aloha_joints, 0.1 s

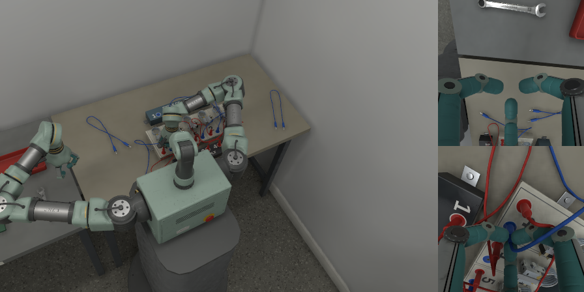R joints 95 36 -109 125 -122 89 -116, 392 -137 52, 1 0 -100, 100 0 1, 5, tips 0 -12 133, 8 5 130, -9 5 130. L joints 97 66 -82 121 -125 126 48, 392 329 187, 0 0 -100, 81 58 0, 24, tips 0 20 133, 17 -10 132, -17 -10 133. Torso joints 370. Base. Camera -520 328 1540, 45 -37 -81, -50 -86 11
[1.688, 1.150, -1.434, 2.118, -2.175, 2.191, 0.834, 0.17, 0.000, 0.020, 0.133, 0.017, -0.010, 0.132, -0.017, -0.010, 0.133, 1.667, 0.622, -1.895, 2.179, -2.130, 1.549, -2.033, 0.04, 0.000, -0.012, 0.133, 0.008, 0.005, 0.130, -0.009, 0.005, 0.130, 0.370, 0.000, 0.000, 0.000]

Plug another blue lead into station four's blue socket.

[1.690, 1.150, -1.434, 2.117, -2.175, 2.193, 0.833, 0.17, 0.000, 0.020, 0.133, 0.017, -0.010, 0.133, -0.018, -0.010, 0.133, 1.668, 0.620, -1.895, 2.182, -2.129, 1.550, -2.028, 0.38, 0.000, -0.034, 0.134, 0.035, 0.020, 0.135, -0.034, 0.020, 0.136, 0.370, 0.000, 0.000, 0.000]
